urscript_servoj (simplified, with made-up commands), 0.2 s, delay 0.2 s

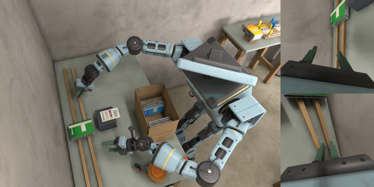R joints 127 34 -123 53 106 -37 -67, 774 -369 101, 59 5 -80, 80 -10 59, 16. L joints 111 34 -91 92 31 -35 -30, 709 74 169, 80 -44 -41, -35 21 -91, 66. Torso joints 388. Base. Camera 761 537 1211, -27 -55 -79, -92 40 3
right: servoj([2.2216, 0.5981, -2.1532, 0.9256, 1.8447, -0.6418, -1.1709])
right: rq_move(217)
left: servoj([1.9401, 0.5864, -1.5853, 1.6084, 0.5399, -0.6137, -0.5275])
left: rq_move(103)
set_torso([0.388])
set_base([0.000, 0.000, 0.0000])

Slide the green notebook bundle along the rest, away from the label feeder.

right: servoj([2.2215, 0.6017, -2.1531, 0.9270, 1.8450, -0.6402, -1.1727])
left: servoj([1.9406, 0.5831, -1.5850, 1.6091, 0.5384, -0.6177, -0.5267])
set_base([-0.001, 0.046, 0.0844])
